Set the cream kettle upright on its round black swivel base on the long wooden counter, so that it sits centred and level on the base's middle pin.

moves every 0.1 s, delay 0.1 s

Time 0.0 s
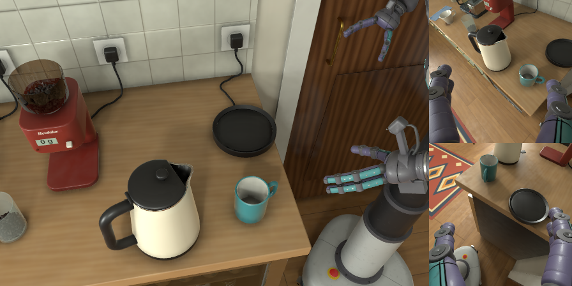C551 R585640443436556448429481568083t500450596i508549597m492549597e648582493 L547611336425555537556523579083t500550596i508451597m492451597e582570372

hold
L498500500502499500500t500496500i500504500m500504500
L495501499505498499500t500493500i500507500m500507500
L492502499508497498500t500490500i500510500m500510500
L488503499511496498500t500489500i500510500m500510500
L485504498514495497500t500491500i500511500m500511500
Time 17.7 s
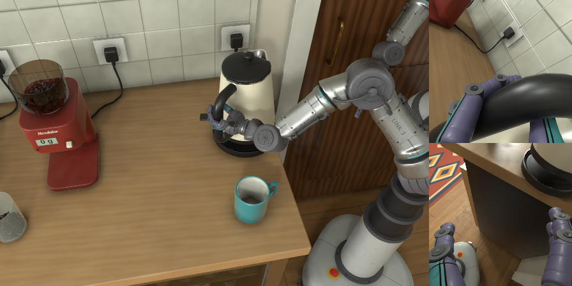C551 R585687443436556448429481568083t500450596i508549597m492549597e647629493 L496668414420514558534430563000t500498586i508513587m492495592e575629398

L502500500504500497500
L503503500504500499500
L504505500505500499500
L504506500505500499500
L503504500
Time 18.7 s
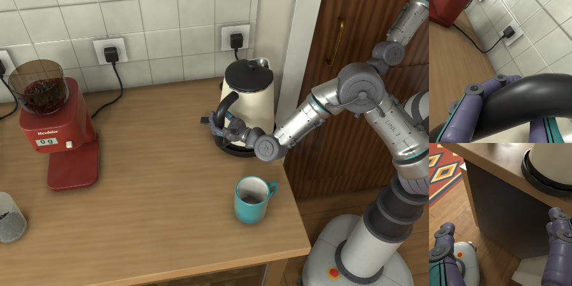C551 R585687443436556448429481568083t500450596i508549597m492549597e647629493 L497674415419508559538431561000t500498586i508513587m492496592e571633399

Lt500497499i500502498m500507497
L501502500t500501500i500499500m500498501
Lm500498501
Lt500501500m500498500
Lt500501500i500499500
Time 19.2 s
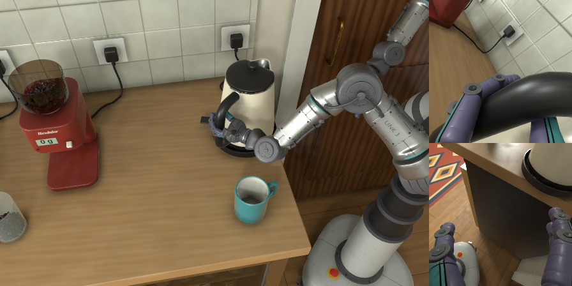C551 R585687443436556448429481568083t500450596i508549597m492549597e647629493 L497675415419508559538432562000t500500587i508511588m492493593e571633400

Lt500505503i500491503m500495501
Lt500514508i500480507m500488503
Lt500522509i500475508m500481503
Lt500529507i500472508m500477502
Lt500529502i500476504m500481501
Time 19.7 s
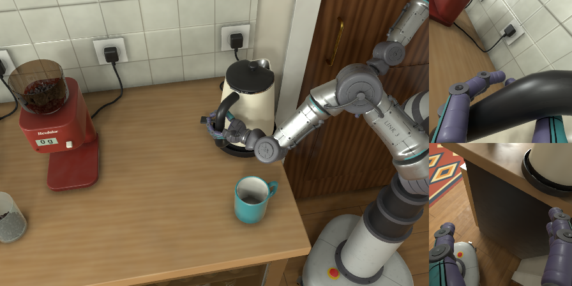C551 R585687443436556448429481568083t500450596i508549597m492549597e647629493 L497675415419508559538431562025t500519595i508490595m492476596e571633399

Lt500520499i500481501
Lt500517497i500484500m500492500
Lt500516497i500486500m500492500
Lt500515497i500489500m500493500
Li500493500m500496500
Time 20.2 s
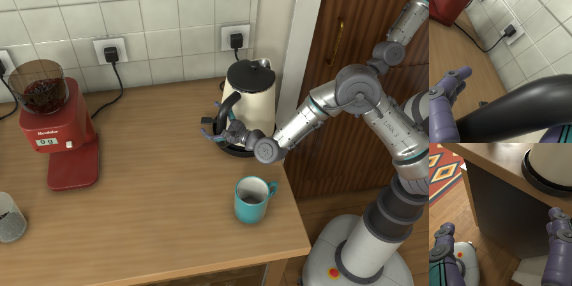C551 R585687443436556448429481568083t500450596i508549597m492549597e647629493 L497675415419508559538431562071t500545594i508465597m492459597e571634399

Lm500499500
Lt500502499m500501500
Lt500499500m500502500
Lt500498501m500503500
Lt500497501
